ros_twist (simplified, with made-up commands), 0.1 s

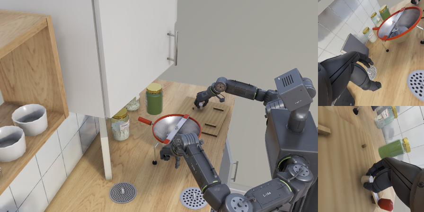R 417 -598 45, 10 -33 -94, 96 29 0, 16, tips 13 22 104, 20 50 105, 5 51 106, -8 34 53, -18 33 48. L 533 97 242, 1 0 -100, -71 71 0, 50, tips 13 -8 105, 20 -70 105, 5 -71 105, -9 -34 56, -18 -33 50. Base. Camera 458 1158 1268, 10 -81 -58, -99 -12 0

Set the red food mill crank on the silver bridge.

right_twist: {linear: {x: 0.000, y: 0.000, z: 0.077}, angular: {x: 0.00, y: 0.00, z: 0.00}}
right_gripper: {position: 0.001}
right_thumb: {thumb_x: 0.000, thumb_y: 0.000, thumb_z: 0.000}
right_index: {index_x: 0.000, index_y: 0.000, index_z: 0.000}
right_middle: {middle_x: 0.000, middle_y: 0.000, middle_z: 0.000}
right_ring: {ring_x: 0.001, ring_y: -0.001, ring_z: -0.014}
right_little: {little_x: 0.000, little_y: 0.000, little_z: 0.000}
left_twist: {linear: {x: 0.000, y: 0.000, z: 0.000}, angular: {x: 0.00, y: 0.00, z: 0.00}}
left_gripper: {position: 0.050}
left_thumb: {thumb_x: 0.000, thumb_y: 0.000, thumb_z: 0.000}
left_index: {index_x: 0.000, index_y: 0.000, index_z: 0.000}
left_middle: {middle_x: 0.000, middle_y: 0.000, middle_z: 0.000}
left_ring: {ring_x: 0.000, ring_y: 0.000, ring_z: 0.000}
left_little: {little_x: 0.000, little_y: 0.000, little_z: 0.000}
cmd_vel: {linear: {x: 0.000, y: 0.000}, angular: {z: 0.00}}
